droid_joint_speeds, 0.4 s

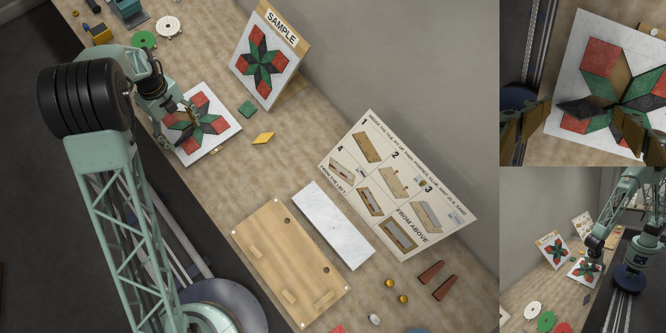R joints 28 39 105 -13 48 -30, 610 -374 54, -26 -5 -96, 19 -98 0, 115. Torso joints 55. Base. Camera 23 -239 1272, 27 -19 -94, -61 -79 -1

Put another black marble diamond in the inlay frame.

[0.00, 0.00, 0.00, 0.00, 0.00, 0.00, 0.48, 0.000, 0.000, 0.000, 0.000]
